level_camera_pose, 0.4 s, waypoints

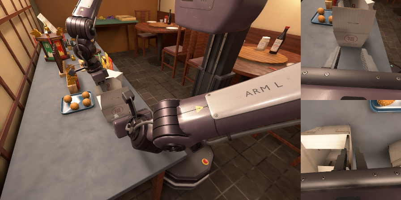R -208 379 536, 22 98 -3, -47 13 87, 18. L -86 341 348, -42 47 78, 88 0 48, 46. Base. Camera 1237, 1 61 79, 100 -2 0
R448595384522598497453513587018 L479585337458547578588500548046 B500500500

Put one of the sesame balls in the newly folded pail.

R444580385 L478585337458547578588500548046
